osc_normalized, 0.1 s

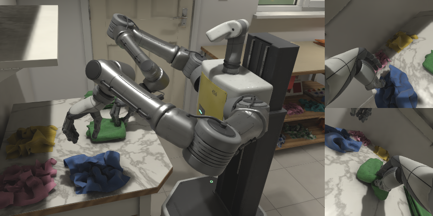R 479 -69 839, 24 1 -97, 97 -1 24, 0, tips 18 48 132, 25 63 136, 6 62 134, -11 58 131. L 632 138 944, 0 0 -100, -98 18 0, 39, tips 14 -23 134, 25 -78 135, 7 -78 135, -12 -79 132. Base. Camera 657 901 1457, -30 -82 -49, -95 31 5

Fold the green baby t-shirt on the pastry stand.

[-0.028, -0.001, -0.008, -0.001, 0.011, -0.001, 1.00, 0.000, 0.000, 0.000, 0.000, 0.000, 0.000, 0.000, 0.000, 0.000, 0.000, 0.000, 0.000, 0.000, 0.000, 0.000, 0.000, 0.000, 0.000, 0.25, 0.000, 0.000, 0.000, 0.000, 0.000, 0.000, 0.000, 0.000, 0.000, 0.000, 0.000, 0.000, 0.000, 0.000, 0.000]
